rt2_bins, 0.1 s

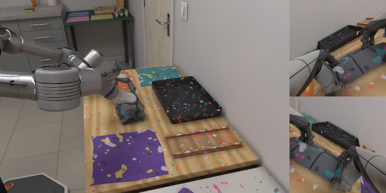R 635 -89 819, 2 16 -99, 100 0 2, 56, tips 13 15 134, 25 87 135, 7 88 135, -11 88 132. L 634 60 820, 2 -16 -99, -100 0 -2, 52, tips 13 -19 134, 25 -86 136, 6 -88 136, -11 -86 132. Base. Camera 524 -1008 1427, 17 85 -49, 97 -22 -4

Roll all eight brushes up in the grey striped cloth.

0 128 128 128 128 128 128 113 128 128 128 128 128 128 128 128 128 128 128 128 128 128 128 128 128 128 164 128 129 128 128 128 128 128 128 128 128 128 128 128 128 128
